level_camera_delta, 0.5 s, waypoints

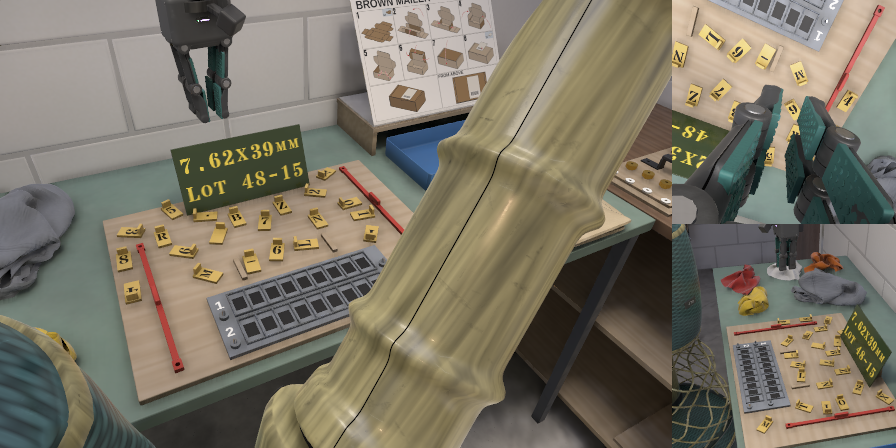R -175 290 651, 0 100 0, -84 0 -55, 15. Base. Camera 632, 1 61 79, 100 -2 0

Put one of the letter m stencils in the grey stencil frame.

R636554509500392500501 B500500500
